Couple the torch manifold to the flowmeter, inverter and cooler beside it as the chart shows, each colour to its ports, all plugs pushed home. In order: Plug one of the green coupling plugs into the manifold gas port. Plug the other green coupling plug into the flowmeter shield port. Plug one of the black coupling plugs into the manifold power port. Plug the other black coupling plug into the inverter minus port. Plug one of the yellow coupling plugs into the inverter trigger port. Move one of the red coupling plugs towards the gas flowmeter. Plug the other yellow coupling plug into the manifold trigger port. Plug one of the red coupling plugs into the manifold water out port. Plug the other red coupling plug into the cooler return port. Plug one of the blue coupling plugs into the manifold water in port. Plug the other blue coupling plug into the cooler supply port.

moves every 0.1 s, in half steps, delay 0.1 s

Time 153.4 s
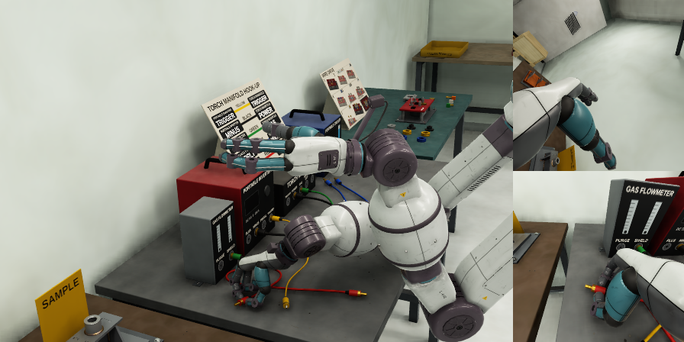C521 R479721588469591472437502577005t525539633i527574635m509556578e609687647 L490583510413490549549502587119t521514652i530370654m506370654e594694535

Rt500489501i498514500m500498508
Rt500488502i498515500m500498509
Rt499490501i498511500m500499509
Rt499494500i499507500m500501507
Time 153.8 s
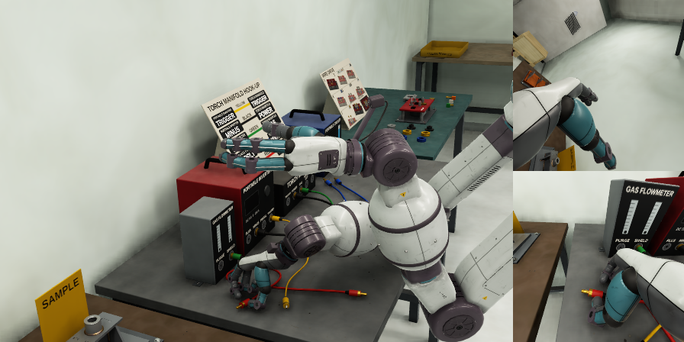C521 R479721588469591472437502577022t525528634i525588635m509553587e609687647 L490583510413490549549502587119t521514652i530370654m506370654e594694535

Rt499499499i500502500
Rt500507498i501495499m500501501
Rt500512498i501490498m500500496
Rt501514497i502487497
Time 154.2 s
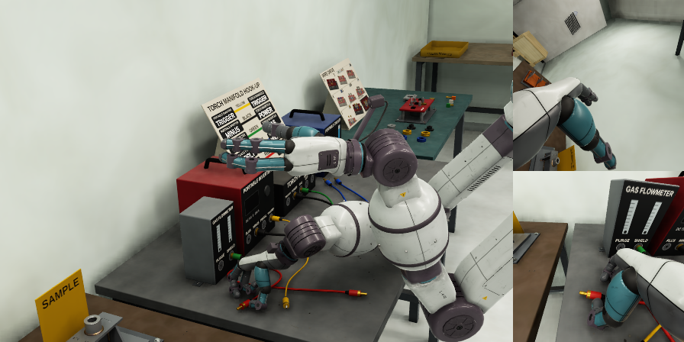C521 R479721588469591472437502577023t524528632i525589634m509555592e609687647 L490583510413490549549502587119t521514652i530370654m506370654e594694535

Rm500500496
Rt501507499i501494499m500500496
Rt499493503i499507504m500500505
Rt499491503i498508504
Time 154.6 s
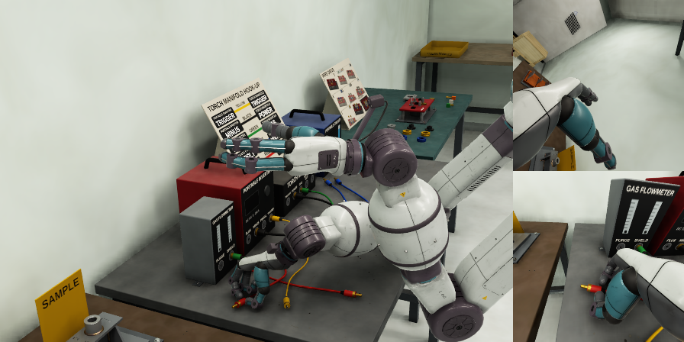C521 R479721588469591472437502577005t525541631i527577632m509555586e609687647 L490583510413490549549502587119t521514652i530370654m506370654e594694535

hold
hold
R500500500i500502501
R501486501499502501500i500502501e497496509
